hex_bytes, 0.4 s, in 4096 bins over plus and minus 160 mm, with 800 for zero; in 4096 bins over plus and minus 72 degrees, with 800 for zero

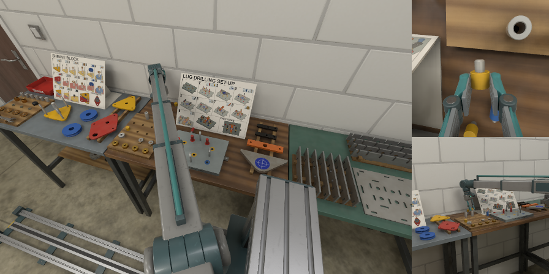R -247 718 939, 12 97 -21, -97 16 18, 22. Base. Camera 786, 0 72 70, 100 0 0

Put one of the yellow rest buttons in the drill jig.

98662A7CB8FB729956E03800800800
